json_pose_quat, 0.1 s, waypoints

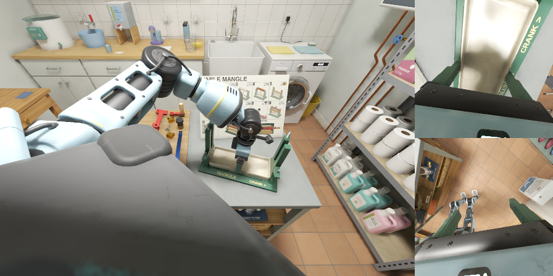R 307 -344 328, -1 0 -100, 0 -100 0, 110. L 501 232 38, -1 0 -100, -89 -46 1, 99. Base. Head 45 46. Camera 126 57 574, 50 49 -72, 70 -71 0
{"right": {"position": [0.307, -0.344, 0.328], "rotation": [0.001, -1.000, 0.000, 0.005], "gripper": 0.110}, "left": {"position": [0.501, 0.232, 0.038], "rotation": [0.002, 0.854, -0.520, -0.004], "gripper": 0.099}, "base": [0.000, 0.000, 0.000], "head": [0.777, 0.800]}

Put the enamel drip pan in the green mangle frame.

{"right": {"position": [0.307, -0.344, 0.329], "rotation": [0.000, -1.000, 0.000, -0.001]}, "left": {"position": [0.501, 0.232, 0.036], "gripper": 0.090}, "head": [0.761, 0.800]}
